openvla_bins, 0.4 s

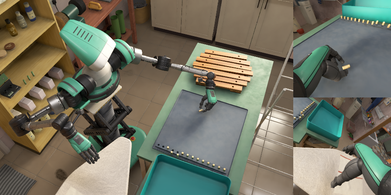R -287 268 1328, 6 63 77, 79 44 -42, 96, tips 15 -12 123, 21 106 124, 4 106 125, -12 107 122, -28 104 102. L 366 74 1757, -43 73 54, -42 -68 59, 11, tips 15 -29 124, 15 -65 125, 6 -44 74, -10 -40 66, -21 -39 60. Base. Camera 1449, -6 -63 -77

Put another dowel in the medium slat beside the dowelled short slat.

128 128 128 128 128 128 255 128 128 128 128 128 128 128 128 128 128 128 128 128 128 128 128 133 135 128 127 127 28 128 128 128 128 128 128 128 128 128 128 128 128 128 128 128 128 128 128
